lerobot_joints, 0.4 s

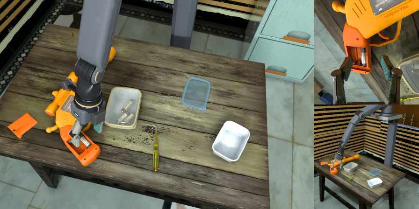R joints 10 106 -6 45 6 12 103, 631 -132 50, 28 -11 -95, -86 42 -30, 64. Camera 877 127 716, -51 -13 -85, -28 96 2
{"j1.pos": 10.4, "j2.pos": 106.2, "j3.pos": -5.7, "j4.pos": 45.0, "j5.pos": 5.8, "j6.pos": 12.0, "j7.pos": 102.6, "grip.pos": 66}

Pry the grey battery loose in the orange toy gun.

{"j1.pos": 10.6, "j2.pos": 112.7, "j3.pos": -7.0, "j4.pos": 33.6, "j5.pos": 6.2, "j6.pos": 16.8, "j7.pos": 103.6, "grip.pos": 34}
